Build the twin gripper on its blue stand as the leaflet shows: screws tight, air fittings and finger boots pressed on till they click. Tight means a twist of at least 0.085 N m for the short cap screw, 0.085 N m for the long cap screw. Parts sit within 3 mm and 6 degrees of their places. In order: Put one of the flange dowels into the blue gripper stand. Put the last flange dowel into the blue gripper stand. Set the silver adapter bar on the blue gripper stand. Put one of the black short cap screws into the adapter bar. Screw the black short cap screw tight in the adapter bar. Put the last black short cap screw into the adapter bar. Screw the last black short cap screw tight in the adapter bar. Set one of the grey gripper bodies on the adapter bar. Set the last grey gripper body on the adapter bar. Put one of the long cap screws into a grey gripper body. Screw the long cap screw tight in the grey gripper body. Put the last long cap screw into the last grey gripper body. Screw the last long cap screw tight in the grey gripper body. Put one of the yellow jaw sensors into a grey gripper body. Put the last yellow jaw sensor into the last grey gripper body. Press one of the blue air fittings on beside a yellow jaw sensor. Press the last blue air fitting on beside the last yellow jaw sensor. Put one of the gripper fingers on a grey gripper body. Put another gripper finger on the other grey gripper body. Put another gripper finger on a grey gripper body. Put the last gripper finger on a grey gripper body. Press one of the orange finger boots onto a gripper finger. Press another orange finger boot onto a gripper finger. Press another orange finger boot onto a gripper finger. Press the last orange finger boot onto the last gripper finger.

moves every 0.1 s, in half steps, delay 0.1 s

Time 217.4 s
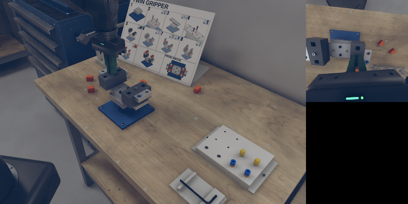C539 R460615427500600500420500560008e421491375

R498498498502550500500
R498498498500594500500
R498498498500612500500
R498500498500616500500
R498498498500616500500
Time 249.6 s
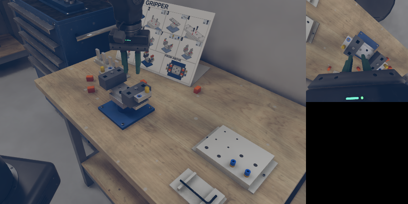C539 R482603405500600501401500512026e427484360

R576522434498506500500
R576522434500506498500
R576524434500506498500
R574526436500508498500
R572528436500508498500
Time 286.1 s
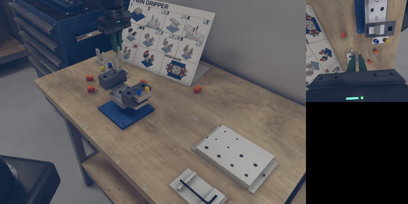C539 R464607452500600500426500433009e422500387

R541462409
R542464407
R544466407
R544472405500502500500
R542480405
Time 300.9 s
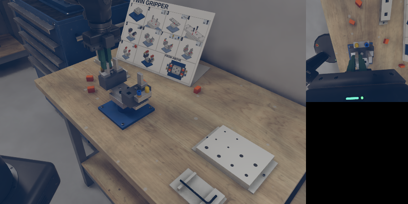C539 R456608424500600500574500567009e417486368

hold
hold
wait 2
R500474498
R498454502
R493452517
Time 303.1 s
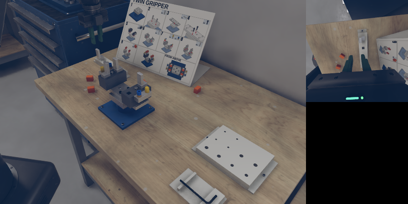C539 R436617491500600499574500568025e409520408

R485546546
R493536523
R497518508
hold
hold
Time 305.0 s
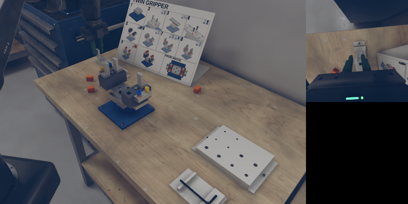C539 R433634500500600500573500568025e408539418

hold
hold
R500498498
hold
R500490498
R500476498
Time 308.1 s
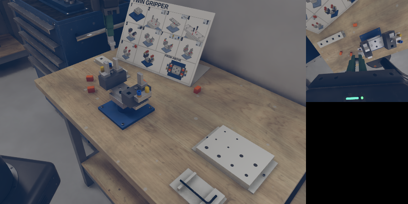C539 R461586438500600500534500406009e416486370

R545490399498584500500
R545498399500582500500
R543510401500578498500
R540526407498570500500
R534548420498562500500
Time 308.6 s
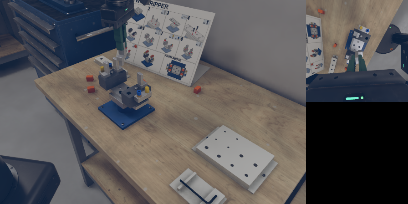C539 R473586411500600501457500410009e418480354

R527564437500554498500
R515560464500538498500
R504546484498524500500
R501526496500512500500
R498508498
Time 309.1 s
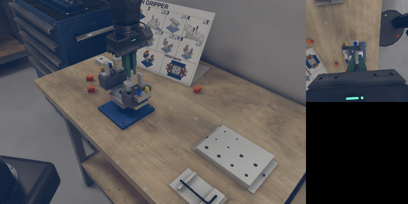C539 R479601399500600500426500433009e424481354

hold
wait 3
R498498500
R496498501
hold
hold
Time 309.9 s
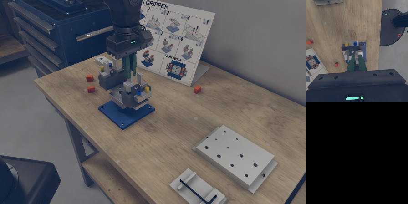C539 R479601400500600500426500433009e425482355

hold
R500504498
R500508498
R498512498
R498514498
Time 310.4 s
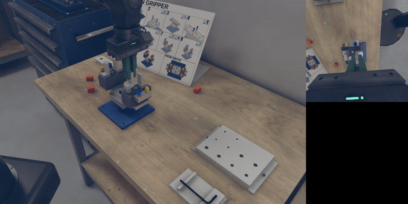C539 R479603400500600500426500433009e425482355

hold
hold
hold
R498510500
R498520500
R498518500
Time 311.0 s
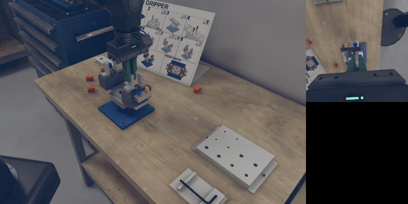C539 R479605399500600500426500433009e426483357

R498510498
hold
hold
R498502500500502500520
hold
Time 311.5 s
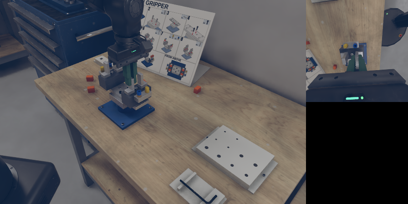C539 R479608399500600500426500433009e428484358

R498502500500500500500
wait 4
R498498498
hold
hold
R496476497
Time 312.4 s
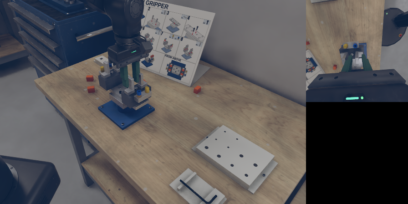C539 R479608400500600500426500433029e428484359

R498452500
R500444512
R502452531500504500500
R502480555500506500500
R506508574500506500500
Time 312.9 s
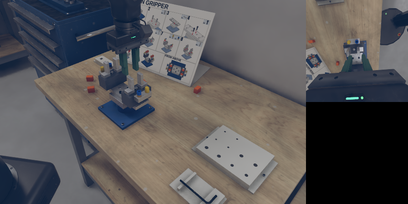C539 R479598403500600500425500434029e424482355

R506530584500508500500
R506544584500510500500
R507552580500510500500
R507554578500508498500
R505558576502508498500
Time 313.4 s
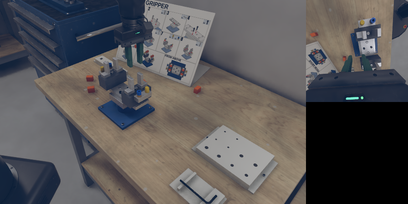C539 R481606425499600499420499440029e430492372

R504562571502510500500
R504566567502510500500
R505568563502510498500
R504570557502508498500
R503568549500506500500
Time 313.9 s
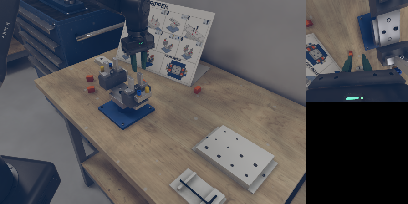C539 R483625445500600500415500448029e435508390

R501556533500504500500
R500540514
R499518504502502498500
hold
R498498498
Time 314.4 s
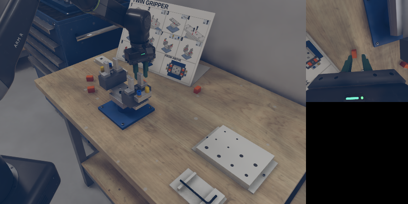C539 R484638453500600500413500451029e438520399

hold
hold
hold
R508514503
R513528506
R510532503
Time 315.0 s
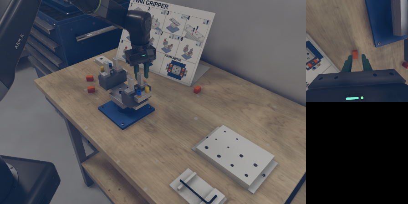C539 R485641454500600500413500451029e439521399

R502526500
R498518498
R498514498500502500500
R498508500
hold
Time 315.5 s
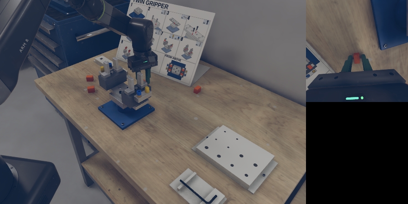C539 R486647454500600500412500452029e441526402

hold
hold
hold
R498498498500500500471
hold
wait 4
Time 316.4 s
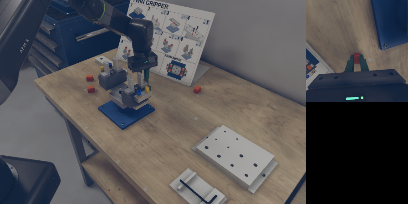C539 R486647454500600500412500452016e441526402

R498496498
R498482498
R498468500
R498458500
R498454498
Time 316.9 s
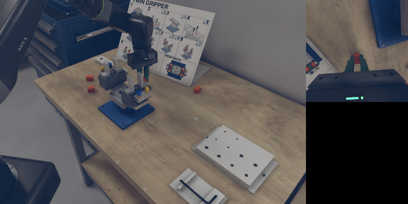C539 R486642454500600500412500452016e440524401

R498458498
R498468498
R498482500
hold
hold
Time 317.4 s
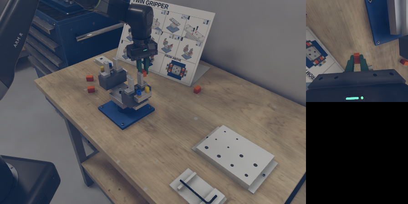C539 R486634454500600500412500452016e438519398

hold
R498478498500498500500
R497454495500496500500
R490428488502492500500
R481412479500490500500
R470406469500488500500
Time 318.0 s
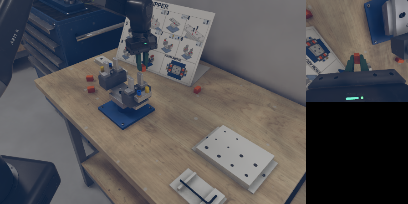C539 R485626453500600500414500449016e437513394

R461412460500484500500
R453420449500484500500
R444430441498486500500
R438446437498486500500
R440464437498488502500
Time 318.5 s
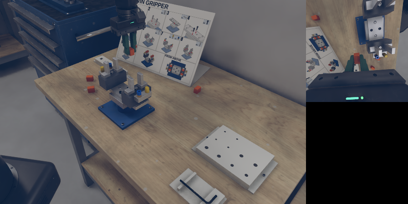C539 R474603441500600501422501438016e426494379

R455488451500492502500
R470508469500496500500
R484510484
hold
hold
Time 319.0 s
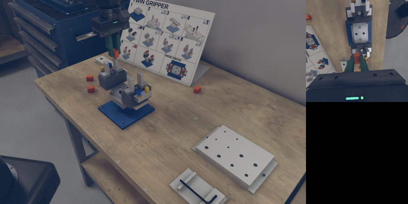C539 R463600430500600500426500433016e419487369

hold
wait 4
R498504498
R498510498
R498512498
R498512498
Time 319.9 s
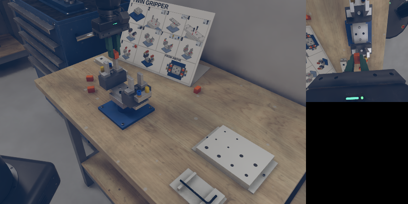C539 R463601430500600500426500433016e420487370

R498508498
hold
hold
R498508498
R500516498
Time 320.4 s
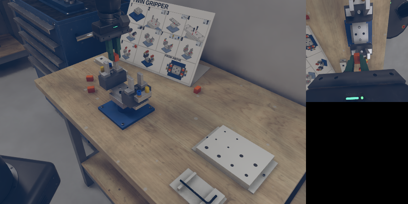C539 R463603430500600500426500433016e420488371

R500520498
R498518498
hold
R498510498
hold
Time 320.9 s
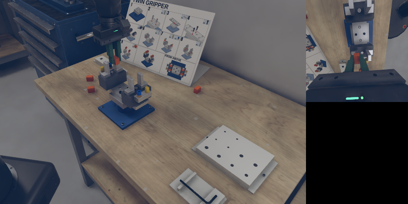C539 R463606430500600500426500433016e421489372

hold
R498498498
R498490498
R498488498
hold
R498496498
hold
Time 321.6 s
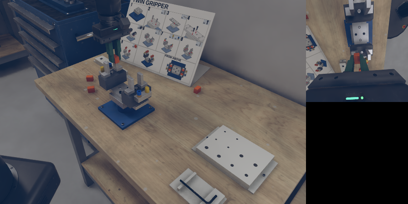C539 R463605430500600500426500433016e420488372

hold
R498504498
R498510498
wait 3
R498500498500500500515
R498500498500500500513
hold
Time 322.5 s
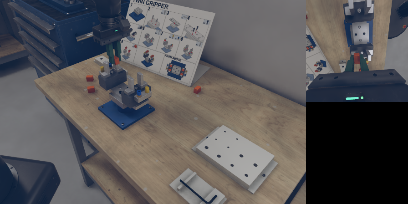C539 R463606430500600500426500433016e420489372

hold
hold
hold
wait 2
R500478498
R498458500500498500500
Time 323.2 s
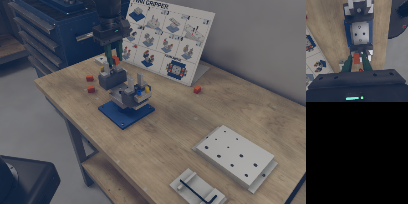C539 R463606430500600500426500433029e421489372

R490450503500490500500
R477454509500482500500
R459482516500474500500
R442516524500468500500
R435548527500458500500
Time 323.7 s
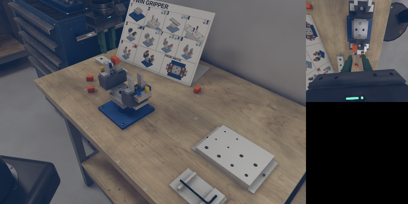C539 R457597433500600500438500422029e416486368

R437566527500450500500
R442576526500446500500
R446580523500444500500
R453582519502446502500
R457584518502448502500
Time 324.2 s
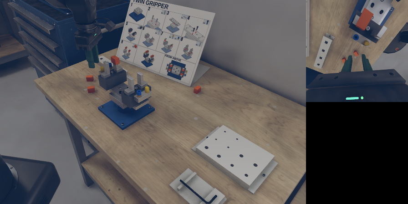C539 R440617441500600499483500401029e411492380

R464586513500454500500
R472584510500460500500
R483568506502472500500
R494546501502484500500
R498520498
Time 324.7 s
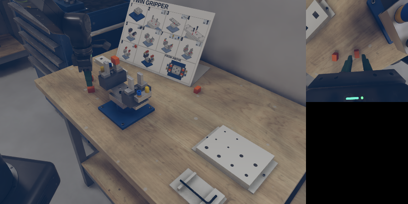C539 R433639444500600500520500402029e409504395

hold
hold
R500500498500500500500
R500502500
R500514500500502500500
R498526498500504500500
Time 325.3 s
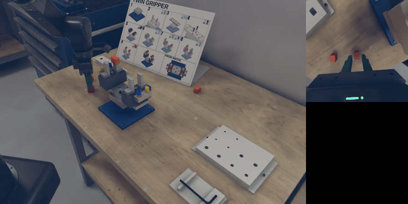C539 R433641444500600500521500402029e409506397

R498526498
R500520498
R500510498
hold
hold
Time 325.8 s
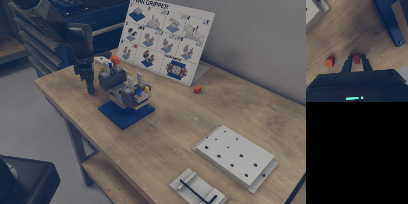C539 R433647444500600500520500402029e410510400

R500500498500500500471
hold
hold
hold
hold
hold
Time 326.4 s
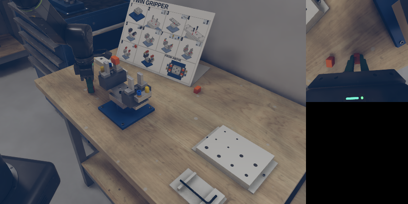C539 R433647444500600500520500402016e410510400

R498496500
R498484500
R500470498
R501456496
R500452498
R500458500
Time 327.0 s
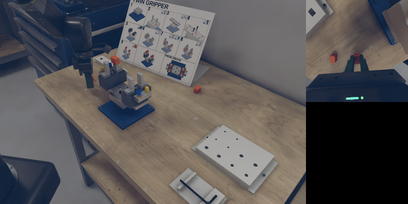C539 R433640444500600500520500402016e409506397

R500470500
R498484498
R498494498
hold
hold
R500478498500508500500
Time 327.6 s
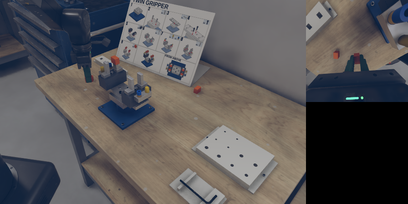C539 R433634444500600500520500402016e409502393

R503454496500516500500
R507426491502530500500
R512408486500546500500
R521400479500556500500
R533404470500562500500
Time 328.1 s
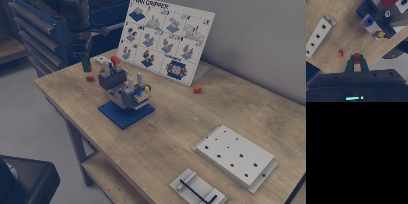C539 R434619443500600500496500400016e408494383

R546414458500564500500
R556426449498564500500
R565448441498558500500
R567474439500550500500
R553500453500536500500
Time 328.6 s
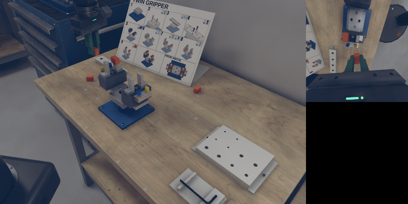C539 R448598431500600500441500419016e412484366

R533516470498520498500
R514516486498508498500
hold
hold
hold
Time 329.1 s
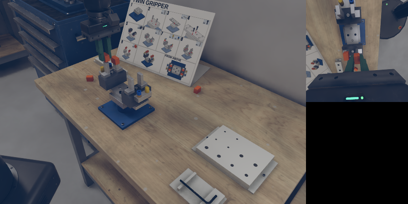C539 R457600424500600500427500432016e415483364

R498504498500502500500
R498508498
R498512500
R498514500
R498508498
R498500498502500500500
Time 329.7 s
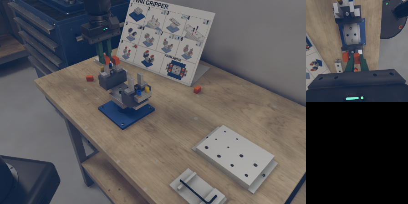C539 R456603424500600500426500433016e416484366

hold
hold
R500508498
R500518498
R498520498
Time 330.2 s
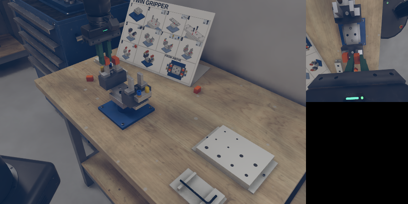C539 R456604424500600500426500433016e416484366

R498518498
hold
hold
R498498498
R498490498
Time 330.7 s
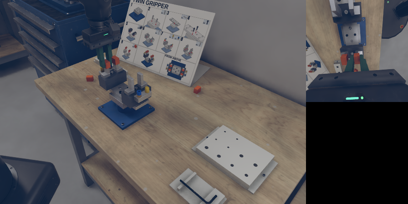C539 R456606424500600501426500433016e417485367

R500488498
hold
R498496498
hold
hold
hold
